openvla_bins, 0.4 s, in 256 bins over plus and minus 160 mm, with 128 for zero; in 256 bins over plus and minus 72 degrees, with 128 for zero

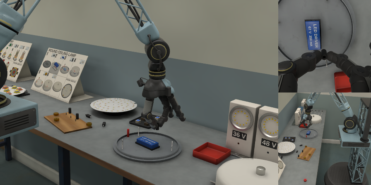R 70 112 1331, 3 95 31, 77 -22 60, 7, tips 0 -17 175, 30 99 175, 0 13 177, -30 103 173. Camera 570, 2 -96 -27

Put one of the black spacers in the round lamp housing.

165 145 102 128 138 131 0 128 128 128 128 128 128 128 128 128 128 128 128
